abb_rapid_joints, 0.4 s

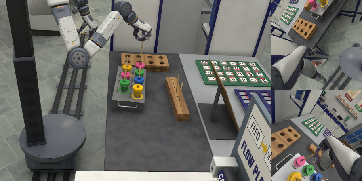R joints 10 33 -2 128 24 -92 25, 496 -297 260, 9 0 -100, 99 -9 9, 0, tips 17 38 107, 19 53 108, 6 46 62, -10 43 56, -22 42 50. L joints 14 36 -61 139 18 -94 37, 266 82 130, -23 18 -96, -78 55 29, 96, tips 15 12 123, 21 -106 124, 4 -106 125, -13 -107 122, -28 -104 102. Torso joints 849. Base. Camera -28 -1654 953, 29 77 -57, 95 -30 7
T_ROB_R: MoveAbsJ [10.4,32.6,-1.8,128.0,23.7,-92.1,24.6], vmax, fine, tool0;
T_ROB_R: g_MoveTo 0.0;
T_ROB_R: Set_thumb [17.2,37.7,106.5];
T_ROB_R: Set_index [18.9,52.6,108.5];
T_ROB_R: Set_middle [6.4,45.7,61.9];
T_ROB_R: Set_ring [-10.2,43.1,55.6];
T_ROB_R: Set_little [-21.9,41.9,50.4];
T_ROB_L: MoveAbsJ [14.0,36.1,-61.0,138.7,18.1,-94.4,36.9], vmax, fine, tool0;
T_ROB_L: g_MoveTo 96.0;
T_ROB_L: Set_thumb [15.1,12.0,123.1];
T_ROB_L: Set_index [21.1,-105.7,124.2];
T_ROB_L: Set_middle [4.0,-106.2,125.3];
T_ROB_L: Set_ring [-12.6,-106.9,121.5];
T_ROB_L: Set_little [-28.2,-104.4,102.2];
Set_torso [849.5];
Set_base [0.0,0.0,0.0];

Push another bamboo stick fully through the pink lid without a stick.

T_ROB_R: MoveAbsJ [8.6,32.3,-1.7,127.3,23.1,-89.7,24.3], vmax, fine, tool0;
T_ROB_R: Set_thumb [19.4,53.3,96.5];
T_ROB_R: Set_index [21.8,37.1,97.6];
T_ROB_R: Set_middle [6.4,45.7,62.0];
T_ROB_R: Set_ring [-10.3,42.9,55.3];
T_ROB_R: Set_little [-21.3,41.7,50.7];
T_ROB_L: MoveAbsJ [14.1,36.0,-61.0,138.6,18.2,-94.4,36.9], vmax, fine, tool0;
Set_base [0.0,-0.2,0.0];
